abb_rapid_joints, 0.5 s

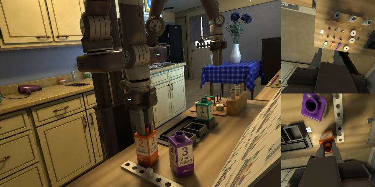R joints 15 43 24 115 -7 -2 -9, 345 -264 112, 0 0 -100, 2 -100 0, 26. L joints 41 17 34 106 1 23 -41, 312 404 228, 1 0 -100, 2 -100 0, 40. Torso joints 879. Base. Camera 715 -634 347, -69 69 -23, 72 68 -11
T_ROB_R: MoveAbsJ [15.1,43.1,24.0,114.7,-7.1,-1.7,-9.4], vmax, fine, tool0;
T_ROB_R: g_MoveTo 25.8;
T_ROB_L: MoveAbsJ [40.9,17.1,33.8,106.0,1.2,23.0,-40.9], vmax, fine, tool0;
T_ROB_L: g_MoveTo 40.0;
Set_torso [878.7];
Set_base [0.0,0.0,0.0];

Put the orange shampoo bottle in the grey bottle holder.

T_ROB_R: MoveAbsJ [14.3,41.6,21.2,117.7,-5.9,-0.3,-9.5], vmax, fine, tool0;
T_ROB_R: g_MoveTo 19.9;
T_ROB_L: MoveAbsJ [41.0,17.1,33.8,106.0,1.2,23.0,-41.1], vmax, fine, tool0;
